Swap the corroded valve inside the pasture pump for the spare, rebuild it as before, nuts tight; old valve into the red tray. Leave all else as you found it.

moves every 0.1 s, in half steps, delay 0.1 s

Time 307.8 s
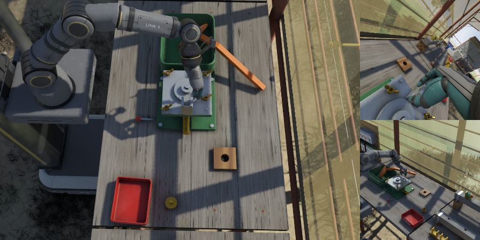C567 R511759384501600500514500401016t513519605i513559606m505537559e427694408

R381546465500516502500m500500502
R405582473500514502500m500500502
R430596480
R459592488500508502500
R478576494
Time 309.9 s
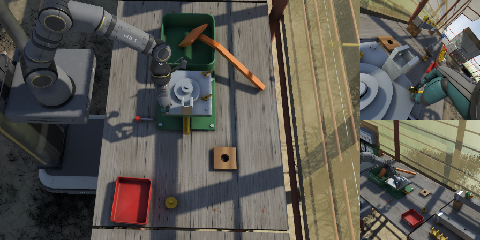C567 R487776377500600500503500400005t513526605i513549606m505537560e417687407

R500494498i502489496m500500497
R500488498
R500480498t501511497m500500497
R500474500
R502474510
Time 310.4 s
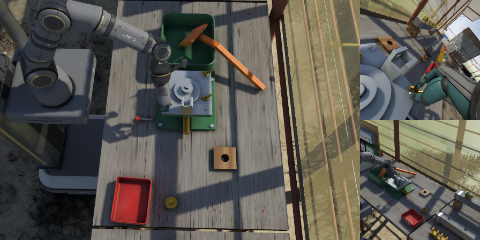C567 R487774377500600500503500400004t513526604i513549606m505537556e417687406

R504478530m500500498
R504490550
R507506562
R505520556m500501498
R503530536
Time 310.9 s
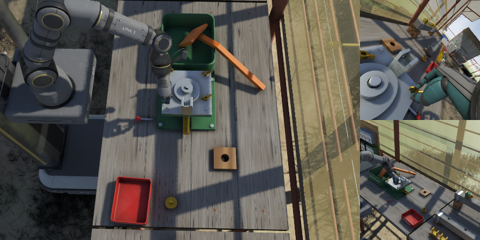C567 R488771384500600500503500400004t513526605i513549606m506537554e415686407

R502530518
R501524506
R500516502
hold
hold
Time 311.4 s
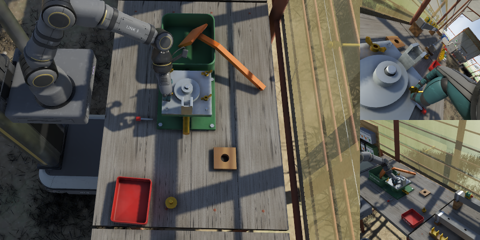C567 R488776388500600500503500400005t513526605i513549606m506538553e418688410

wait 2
R500500498t501506498i501494498
R500502498t500499500i500499500
Ri500501500
Rt500499500i500502500
Rt500498500i500502500
R500496500t500497500i499503500
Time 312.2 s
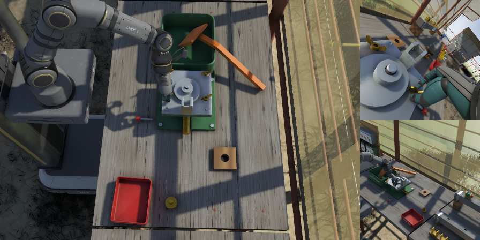C567 R488777388500600500503500400008t513524605i513551606m506538553e418688410

R500480500t500494500i499509500m500499504
R501462506t500496500m500499503
R500454531t500498500i500505500m500499506
R501456563m500499505
R501468596m500500505
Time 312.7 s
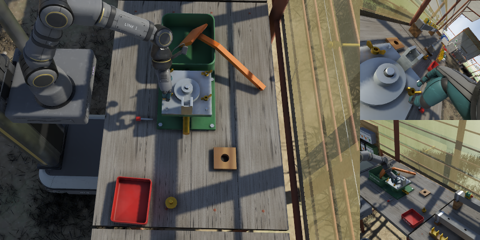C567 R488771391500600500503500400016t513519605i513560606m506536559e416687410

R501482614m500500502
R500502610m500500502
R501518594m500500502e520520527
R500534561
R501540533
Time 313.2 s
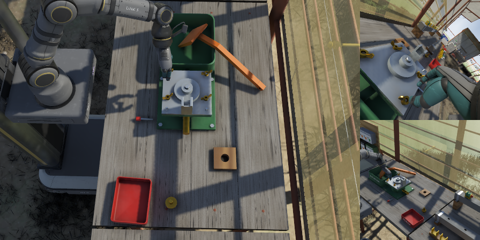C567 R488770409500600500503500400016t513519605i513560606m506536562e417689415

R500532512
R501520504
hold
hold
hold
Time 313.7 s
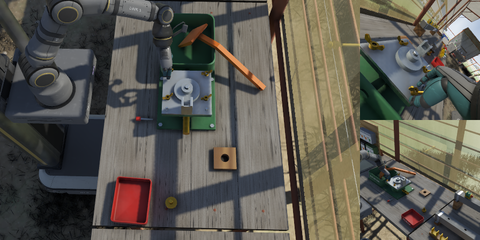C567 R488775412500600500503500400016t513519605i513560606m506536562e420691416

R500500498
Rt500504500i500495500
Rt500506500i500493500
Rt500506500i500493500
Rt500505500i501492500
Rt500505500i501493500
Rt500501500i501494500
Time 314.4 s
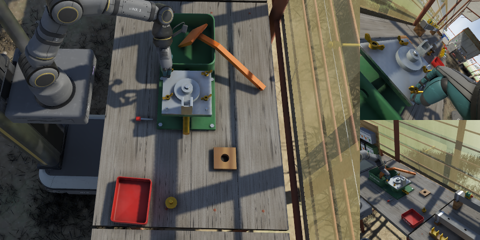C567 R488775412500600500503500400007t513525605i513552606m506536563e419691416

Rt501505499i501494498m500500499
Rt501509497i501490496m500500498
Rt501513496i502489495m500500497
R500492498m500500497
R500484498m500500497
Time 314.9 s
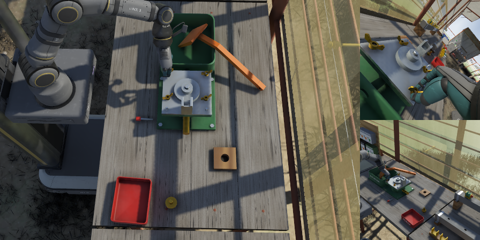C567 R488776412500600500503500400004t513526605i514549606m506536560e419691416

R500476498m500500497
R501472496
R501476477m500500497
R501484457
R502498438
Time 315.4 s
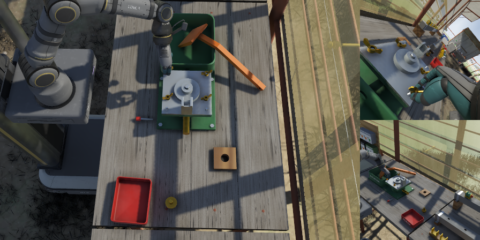C567 R488771411500600500503500400004t512526605i514549606m506536556e418689415

R503514434t502511497m500500498
R502524449
R502530469
R499526486i501489496m500501499
R501520496
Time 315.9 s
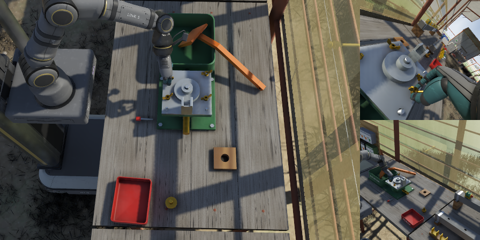C567 R488774402500600500503500400004t513526605i514549606m506536554e418689413

R500512498
hold
hold
hold
hold
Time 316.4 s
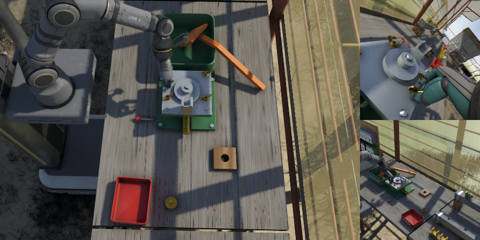C567 R488777401500600500503500400005t513526605i514550606m506537553e419690413

Rt501506498i501494498
R502502498t499500500i500499500
Rt500499500i500501500
Rt500499500i500502500
Rt501498500i500502500
R500496500t500497500i499503500
R500478500t500494500i499509500m500500503
R504458501t500496500i500509500m500499503
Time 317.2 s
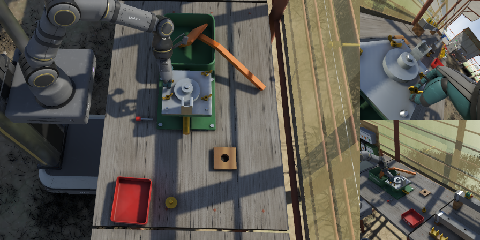C567 R488777401500600500503500400010t513522605i513553606m506537553e419690413

R522442506500496500500i500505500m500498504
R545438511500492500500m500499506
R580452520500486500500
R610472528500482500500m499501504
R630494535500478500500
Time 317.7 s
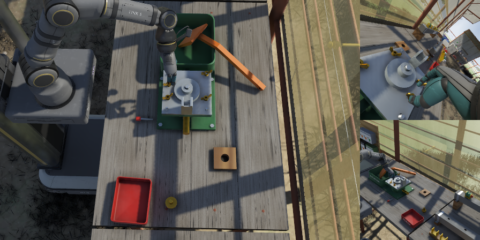C567 R496767404500600500507500400016t513519605i513560606m506536561e422692414

R636510537500476500500
R628524535500478500500t500501500
R612534530500480498500
R578546521
R545548511
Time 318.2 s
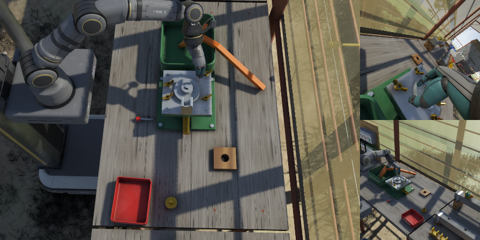C567 R519770410499600500521500402016t513520605i513560606m505536562e438710417

R519538504502496498500
hold
hold
R500504498
hold
